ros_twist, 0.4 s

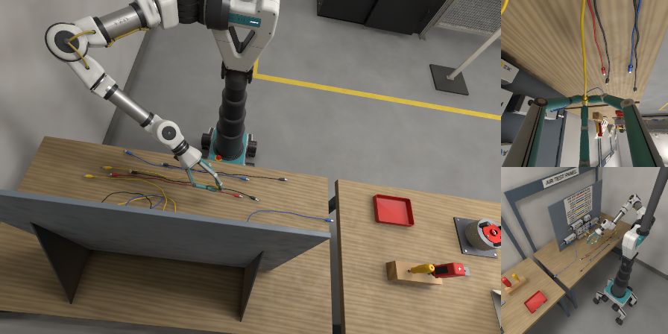R 505 -12 946, 32 66 -68, -67 67 34, 13, tips 0 -11 199, 9 8 198, -13 8 199. Base. Camera 911 23 1964, -45 7 -89, -10 99 13

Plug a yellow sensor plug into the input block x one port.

twist: {linear: {x: 0.085, y: -0.052, z: 0.011}, angular: {x: 0.01, y: 0.01, z: -0.68}}
gripper: {position: 0.000}
thumb: {thumb_x: 0.000, thumb_y: 0.000, thumb_z: 0.000}
index: {index_x: 0.000, index_y: 0.000, index_z: 0.000}
middle: {middle_x: 0.000, middle_y: 0.000, middle_z: 0.000}
cmd_vel: {linear: {x: 0.000, y: 0.000}, angular: {z: 0.000}}
